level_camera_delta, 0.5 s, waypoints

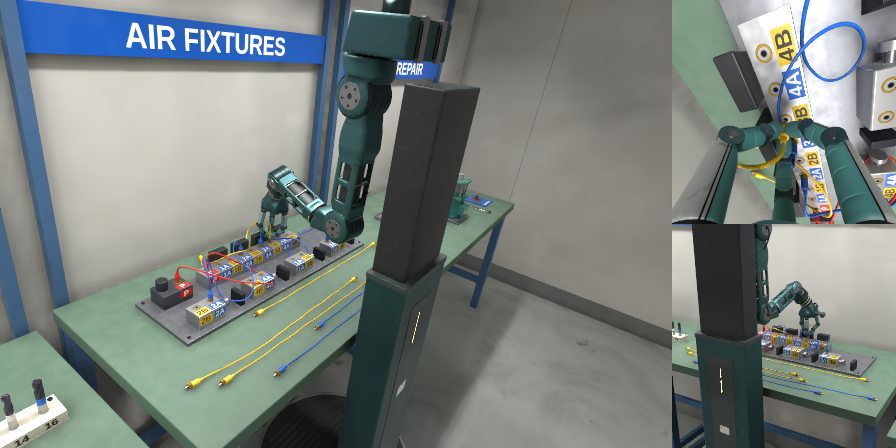R -151 640 1279, -10 100 3, 13 4 -99, 6, tips 0 -10 150, 9 5 150, -11 6 151. Base. Camera 730, 5 41 91, 99 -12 0

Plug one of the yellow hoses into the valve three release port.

R500500500500500500522t500525483i469482473m533481471 B500500500
